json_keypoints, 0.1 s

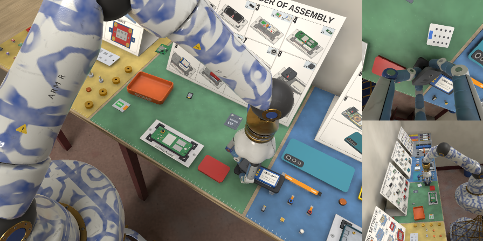R 480 -183 22, 0 0 -100, 11 -99 0, 30, tips 0 -11 140, 29 7 145, -28 5 145. Base. Camera 141 -272 647, 44 39 -81, 65 -76 -1
{"arm": {"points": [480.4, -182.4, 142.1, 477.5, -158.1, 22.0, 483.2, -207.3, 22.1], "thumb": [0.0, -10.8, 140.1], "index": [28.6, 6.8, 144.9], "middle": [-27.6, 5.4, 145.1]}, "base": [0.0, 0.0, 0.000]}

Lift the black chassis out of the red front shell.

{"arm": {"points": [480.1, -181.2, 132.9, 478.0, -163.9, 12.9, 482.0, -198.7, 12.9], "thumb": [0.0, -11.5, 139.9], "index": [5.4, 3.3, 136.7], "middle": [-3.6, 1.7, 136.0]}, "base": [0.1, -0.1, 0.000]}
